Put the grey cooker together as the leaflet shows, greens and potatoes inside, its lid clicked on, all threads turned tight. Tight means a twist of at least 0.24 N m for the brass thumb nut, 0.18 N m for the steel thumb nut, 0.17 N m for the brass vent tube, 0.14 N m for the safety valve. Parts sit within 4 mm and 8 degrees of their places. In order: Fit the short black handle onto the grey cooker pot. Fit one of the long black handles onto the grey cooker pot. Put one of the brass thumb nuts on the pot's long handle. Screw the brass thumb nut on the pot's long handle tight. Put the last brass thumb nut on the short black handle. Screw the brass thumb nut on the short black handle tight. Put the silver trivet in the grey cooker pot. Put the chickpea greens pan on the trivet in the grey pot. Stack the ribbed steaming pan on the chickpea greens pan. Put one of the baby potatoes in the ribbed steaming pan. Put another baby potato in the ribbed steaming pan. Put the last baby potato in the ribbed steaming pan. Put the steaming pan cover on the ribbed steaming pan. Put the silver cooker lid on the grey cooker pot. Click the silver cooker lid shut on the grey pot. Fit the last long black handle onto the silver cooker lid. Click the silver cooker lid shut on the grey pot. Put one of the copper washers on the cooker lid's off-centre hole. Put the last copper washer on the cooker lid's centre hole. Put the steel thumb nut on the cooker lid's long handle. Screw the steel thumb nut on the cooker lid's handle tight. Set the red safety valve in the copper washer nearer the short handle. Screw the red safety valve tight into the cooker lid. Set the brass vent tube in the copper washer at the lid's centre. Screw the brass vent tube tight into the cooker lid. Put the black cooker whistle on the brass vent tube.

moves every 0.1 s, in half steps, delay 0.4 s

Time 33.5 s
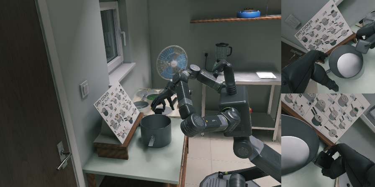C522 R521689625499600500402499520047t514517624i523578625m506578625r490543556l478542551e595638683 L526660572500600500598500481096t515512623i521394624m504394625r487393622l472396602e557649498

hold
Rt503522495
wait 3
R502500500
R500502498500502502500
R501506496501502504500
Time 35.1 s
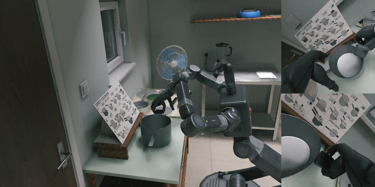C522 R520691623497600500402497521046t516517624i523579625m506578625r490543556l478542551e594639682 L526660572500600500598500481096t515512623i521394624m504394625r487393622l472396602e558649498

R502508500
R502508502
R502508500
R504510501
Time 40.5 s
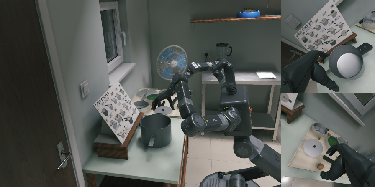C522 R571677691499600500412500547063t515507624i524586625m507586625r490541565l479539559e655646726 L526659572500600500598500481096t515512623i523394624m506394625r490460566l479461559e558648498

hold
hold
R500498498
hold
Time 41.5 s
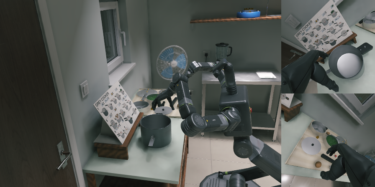C522 R573677693500600500412500547063t515507624i524586625m507586625r490541565l479539559e657647727 L526659572500600500598500481096t515512623i523394624m506394625r490460566l479461559e558648498

B520463470
B524454464
R502498502 B527449459
B529445455
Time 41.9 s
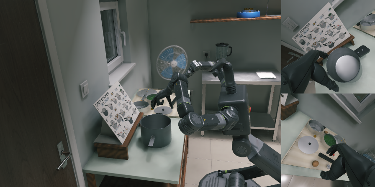C522 R575676700500600501413500550063t515507624i524586625m507586625r490541565l479539559e659647731 L525660581500600501597500478096t515512623i523394624m506394625r490460566l479461559e555648504

B530442454
B530442454
B529444455
B527447457
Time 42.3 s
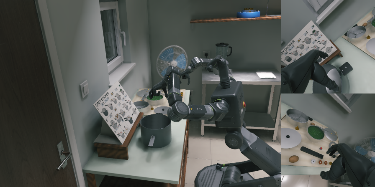C522 R586677733500600500420500560063t515507624i524586625m507586625r490541565l479539559e672648751 L522659620500600500594500467096t515512623i523394624m506394625r490460566l479461559e544648537

B525453462
B522460467
B517468474
B512477482
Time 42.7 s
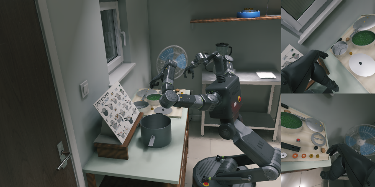C522 R604677769500600500429500570063t515507624i524586625m507586625r490541565l479539559e692647776 L525660667500600500589500454096t515512623i523394624m506394625r490460566l479461559e535648581

B507488490
hold
hold
hold
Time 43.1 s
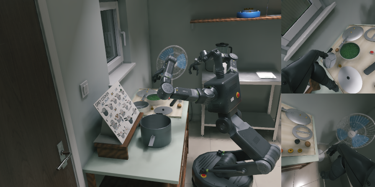C522 R619677792500600500436500576063t515507624i524586625m507586625r490541565l479539559e709647791 L531659697500600500584500446096t515512623i523394624m506394625r490460566l479461559e533648613

L502498502
hold
hold
hold
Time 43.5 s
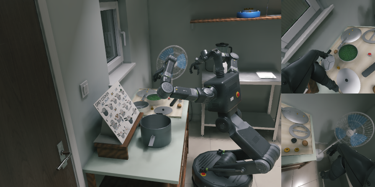C522 R621676793500600500436500577063t515507624i524586625m507586625r490541565l479539559e711647794 L532659699500600501584500445096t515512623i523394624m506394625r490460566l479461559e533649619

hold
L507510505t500498501i500505501m500502500
L516526514500498500500t500493501i500511501m500508500
L527546526500496500500t500489501i501514501m500512500
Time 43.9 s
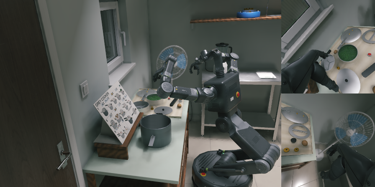C522 R621677794500600500436500577063t515507624i524586625m507586625r490541565l479539559e712647794 L532659700500600500584500445096t515512623i523394624m506394625r490460566l479461559e533648619

L536560535500494500500t500487501i501512500m500512500
L541574540500494500500t500488500i500511500m500512500
L544580544500494500500t500488500i500511500m500512500
L544580544500494500500t500488500i500512500m500512500e491510553
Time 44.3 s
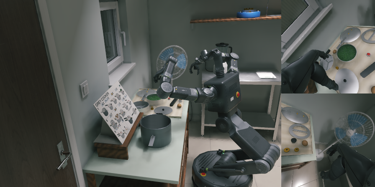C522 R621677794500600500436500577063t515507624i524586625m507586625r490541565l479539559e712647794 L534663702500600500584500446092t515507624i523403626m506399625r490460566l479461559e533649620

L544580544500494500500t500488500i500510500m500512500
L544580544500494500500t500490500i500505500m500507500
L546580545500494500500t500498500i500503500m500505500
L546582545502492500500t500498500m500503500
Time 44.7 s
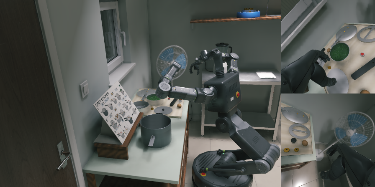C522 R621677794500600500436500577063t515507624i524586625m507586625r490541565l479539559e712647794 L542679711500600500586500450061t515492624i524418626m506415625r490460566l479461559e530652628

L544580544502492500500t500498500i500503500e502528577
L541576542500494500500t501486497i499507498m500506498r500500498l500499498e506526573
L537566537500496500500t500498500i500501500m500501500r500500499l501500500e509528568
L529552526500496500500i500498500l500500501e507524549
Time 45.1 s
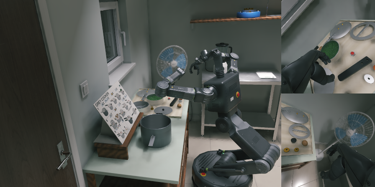C522 R621677794500600500436500577063t515507624i524586625m507586625r490541565l479539559e712648794 L551696721500600500589500453043t515483625i524426626m506425625r490460566l479461559e529655642

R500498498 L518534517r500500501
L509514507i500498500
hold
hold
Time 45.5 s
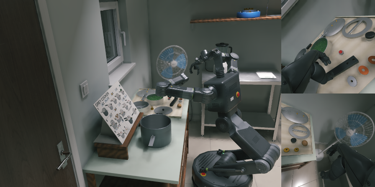C522 R621677794500600500436500577063t515507624i524586625m507586625r490541565l479539559e712647794 L559711729500600499590500457032t516476624i523430625m506428625r490460565l479461559e530661657

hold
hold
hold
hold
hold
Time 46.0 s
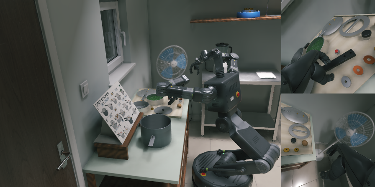C522 R621677794500600500436500577063t515507624i524586625m507586625r490541565l479539559e712647794 L561714731500600500591500458038t515479625i524427625m506427625r490460566l478461560e531663662

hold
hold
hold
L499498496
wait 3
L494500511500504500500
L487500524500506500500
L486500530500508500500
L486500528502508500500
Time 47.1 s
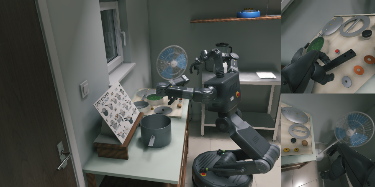C522 R621677794500600500436500577063t515507624i524586625m507586625r490541565l479539559e712647794 L560714731500600500591500458038t515479625i524427625m506427625r490460566l478461560e531663661

L492498517502506500500
hold
hold
hold
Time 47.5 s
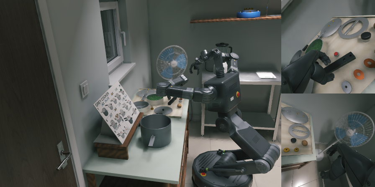C522 R621677794500600500436500577063t515507624i524586625m507586625r490541565l479539559e712647794 L558715735500600499589500455038t515479625i524427625m506427625r490460566l478461560e531663662

hold
hold
hold
hold
hold
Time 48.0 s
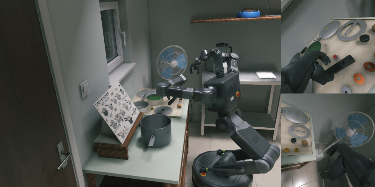C522 R621677794500600500436500577063t515507624i524586625m507586625r490541565l479539559e712647794 L557715738500600500588500452038t515479625i524427625m506427625r490460566l478461560e531664663

L500502498
L500506498
L502508498
L502508498
L502508498
L500510498
L500510498
L500510498
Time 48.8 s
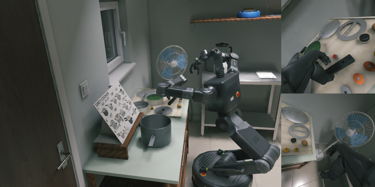C522 R621677794500600500436500577063t515507624i524586625m507586625r490541565l479539559e712647794 L557716738500600500588500452038t515479625i524427625m506427625r490460566l478461560e531664663

L500508498
L500508498
L498508498
L498510498
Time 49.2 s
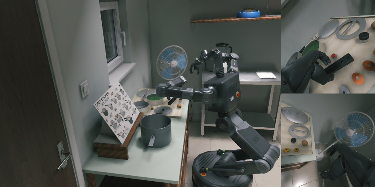C522 R621677794500600500436500577063t515507624i524586625m507586625r490541565l479539559e712647794 L558718738500600500588500452038t515479625i524427625m506427625r490460566l478461560e531666663

L501506496
L501502496
hold
L500498498
